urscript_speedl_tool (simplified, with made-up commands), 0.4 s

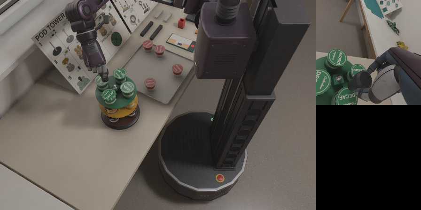R -188 732 623, 1 100 0, 39 0 -92, 17, tips 13 18 104, 13 59 105, 6 38 53, -9 35 47, -18 35 42. Base. Camera 999, 0 83 55, 100 0 0

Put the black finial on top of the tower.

speedl(in_tool([0.064, 0.033, 0.061, 0.02, 0.01, 0.00]), a=5)
rq_move(248)
set_thumb([0.000, 0.000, 0.000])
set_index([0.000, 0.000, 0.000])
set_middle([0.000, 0.000, 0.000])
set_ring([0.000, 0.000, 0.000])
set_little([0.000, 0.000, 0.000])
set_base([0.000, 0.000, 0.000])
